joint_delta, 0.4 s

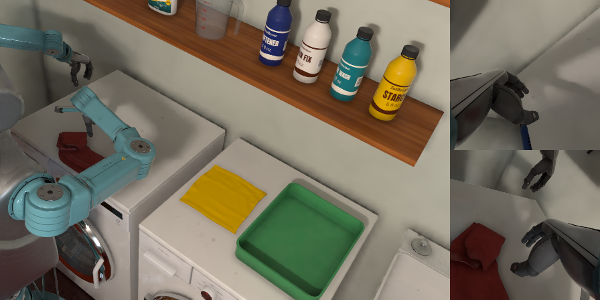R joints 87 2 -83 87 48 -73 54, 512 118 935, 0 -1 -100, 84 54 -1, 51, tips 15 13 124, 21 80 126, 4 80 125. L joints 119 47 -121 86 74 -50 56, 639 316 976, 0 0 -100, -99 -14 0, 46, tips 15 -17 125, 21 -77 125, 4 -78 125. Torso joints 271. Base. Camera -278 -843 1982, 65 35 -67, 58 -81 14

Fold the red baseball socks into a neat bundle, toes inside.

R519340457303512559503501t500500500i501500500m500500500 L499499501497499504497501t500500500i500500500m500500500 B500500500
